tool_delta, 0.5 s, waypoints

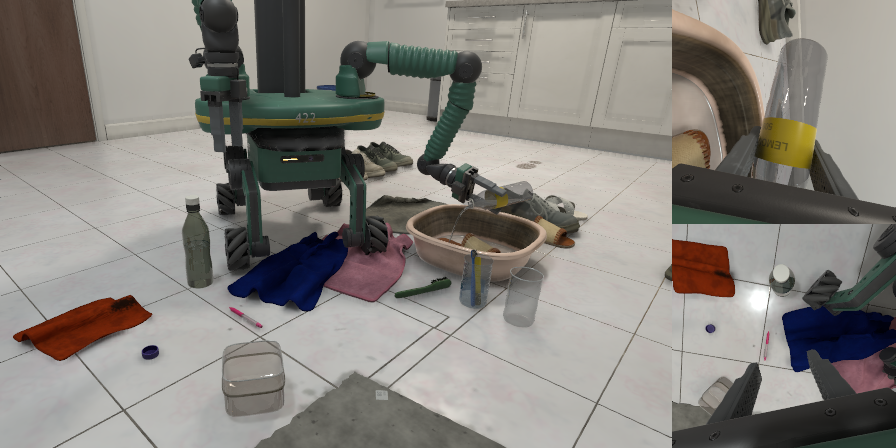R -235 208 1010, 1 100 0, 33 0 94, 60. L 484 417 1270, 68 24 -69, -3 -93 -37, 56. Base. Camera 600, 1 36 93, 100 -2 0

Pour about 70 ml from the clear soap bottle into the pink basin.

R500500500 L501503499499501502496
